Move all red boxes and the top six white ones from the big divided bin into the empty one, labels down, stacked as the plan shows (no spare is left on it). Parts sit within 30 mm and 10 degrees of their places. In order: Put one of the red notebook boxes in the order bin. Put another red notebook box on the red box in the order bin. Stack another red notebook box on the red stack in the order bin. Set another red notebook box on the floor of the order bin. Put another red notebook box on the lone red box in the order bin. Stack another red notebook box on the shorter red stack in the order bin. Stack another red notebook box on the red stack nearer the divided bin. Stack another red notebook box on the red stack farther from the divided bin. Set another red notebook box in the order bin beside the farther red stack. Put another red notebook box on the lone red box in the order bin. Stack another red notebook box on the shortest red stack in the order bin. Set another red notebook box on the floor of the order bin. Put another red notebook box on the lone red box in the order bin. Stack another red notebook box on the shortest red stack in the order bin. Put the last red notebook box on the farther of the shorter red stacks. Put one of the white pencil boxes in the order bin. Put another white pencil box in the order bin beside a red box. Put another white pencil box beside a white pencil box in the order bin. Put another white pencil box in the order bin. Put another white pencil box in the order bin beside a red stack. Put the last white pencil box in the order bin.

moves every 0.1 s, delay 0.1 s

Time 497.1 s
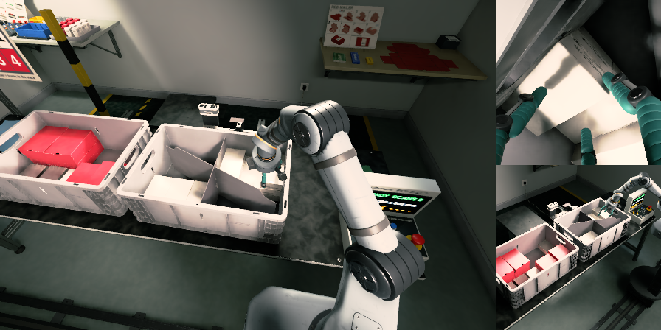C549 R519684398507595531482532407088e536573338 E510549

R499498508502501500500
R494496508502506500500
R488495508502510500500
R482496510503514500500
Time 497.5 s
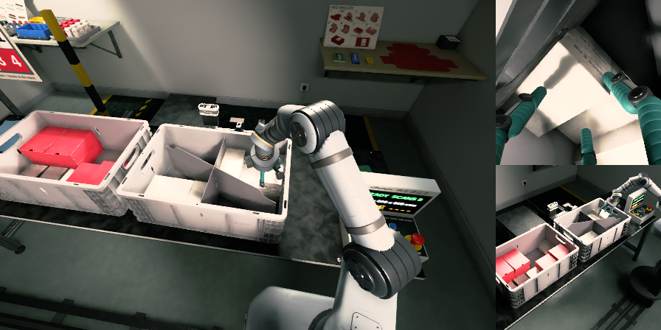C549 R518683398508595530476531408089e534574339 E510549

R481497510503516500500
R483498511502516500500
R487500510502514500500
R493500509502508500500
